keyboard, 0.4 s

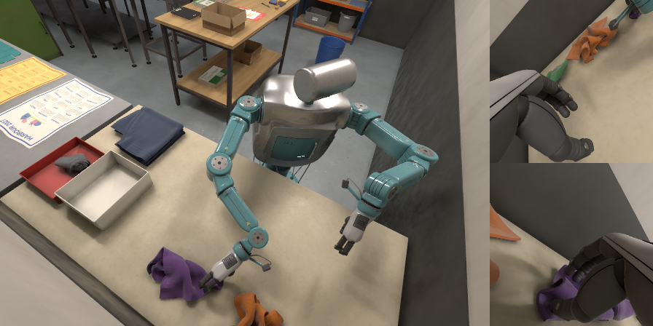R -46 854 149, -41 87 -29, -71 -50 -49, 39, tips 15 20 124, 21 74 126, 4 75 126. L 373 731 268, 0 100 0, 46 0 89, 46, tips 15 -17 124, 21 -77 125, 4 -77 125. Base. Camera 1684, 6 79 61, 100 -7 0

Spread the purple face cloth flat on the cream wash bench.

R> d7 f1 w9 i1 l1 z2 L> x1
